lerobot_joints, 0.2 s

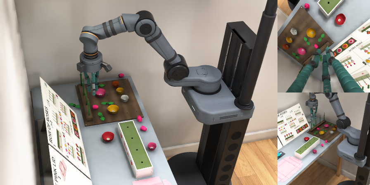R joints 10 -2 28 84 -24 82 -31, 600 -83 176, -2 -1 -100, 0 100 -1, 22. Torso joints 714. Base. Camera 821 1331 1332, -23 -74 -63, -96 27 5
{"j1.pos": 10.0, "j2.pos": -2.2, "j3.pos": 27.5, "j4.pos": 83.9, "j5.pos": -24.2, "j6.pos": 82.4, "j7.pos": -31.1, "grip.pos": 17, "t1.pos": 714.3, "forward.pos": 0.0, "left.pos": 0.0, "turn_left.pos": 0.0}

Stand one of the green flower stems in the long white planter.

{"j1.pos": 9.7, "j2.pos": -2.1, "j3.pos": 31.7, "j4.pos": 79.5, "j5.pos": -23.8, "j6.pos": 81.6, "j7.pos": -30.6, "grip.pos": 16, "t1.pos": 714.4, "forward.pos": 0.0, "left.pos": 0.1, "turn_left.pos": 0.0}
